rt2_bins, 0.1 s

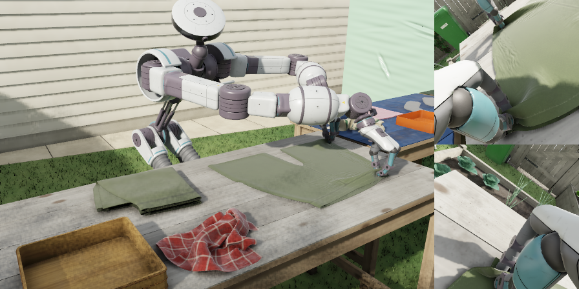R 1030 50 821, 1 0 -100, 97 -24 1, 0, tips 22 36 153, 29 57 153, 5 56 152. L 698 270 819, 1 0 -100, -94 35 -1, 0, tips 25 -63 149, 30 -83 153, 7 -51 149. Base. Camera 1473 -1286 1383, -65 69 -33, 73 68 -2

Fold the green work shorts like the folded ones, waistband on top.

0 127 128 132 128 128 128 255 128 128 128 128 128 128 128 128 128 128 128 135 129 128 128 255 128 128 128 128 128 128 128 128 128 128 128 128
